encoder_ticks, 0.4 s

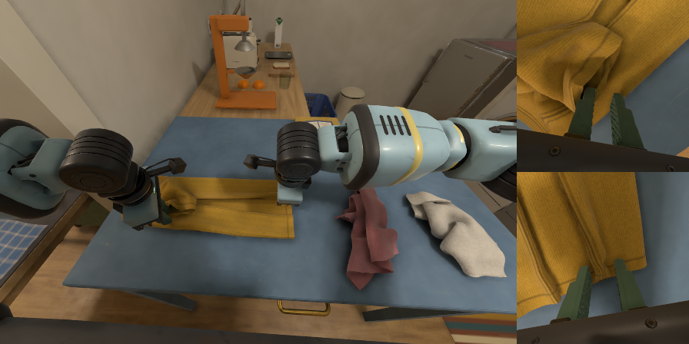R joints 125 23 -97 110 74 -83 0, 497 -50 831, 28 -1 -96, 96 -1 28, 27. L joints 124 60 -94 133 82 -85 10, 414 238 837, 13 0 -99, -89 -44 -11, 19. Torso joints 324. Base. Head 3 48. Camera 219 4 1222, 67 3 -74, 5 -100 0
3473,2305,942,3303,2890,1100,2051,27,3453,2727,983,3562,2976,1076,2158,19,324,0,0,2048,2082,2595

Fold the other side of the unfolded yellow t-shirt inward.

3459,2310,974,3287,3011,1075,2015,33,3467,2685,972,3514,3117,1040,2122,27,323,0,0,2048,2082,2595
